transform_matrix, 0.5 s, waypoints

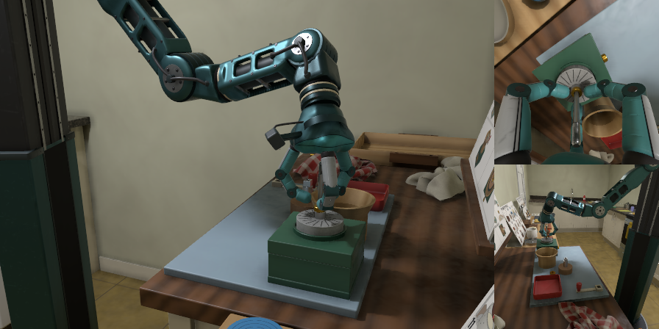R 506 -326 135, 0 0 -100, -11 99 0, 26, tips 0 -21 136, 18 11 136, -18 11 136. Base. Camera 411 -966 380, -3 96 -27, 100 2 -2
matrix: -0.994 -0.110 0.001 0.506 -0.110 0.994 -0.001 -0.326 -0.001 -0.001 -1.000 0.135; gripper: 0.026; thumb: 0.000 -0.021 0.136; index: 0.018 0.011 0.136; middle: -0.018 0.011 0.136
base: 0.000 0.000 0.000

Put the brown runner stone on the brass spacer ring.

matrix: -0.994 -0.110 0.000 0.507 -0.110 0.994 0.000 -0.326 0.000 0.000 -1.000 0.164; gripper: 0.027; middle: -0.019 0.010 0.137
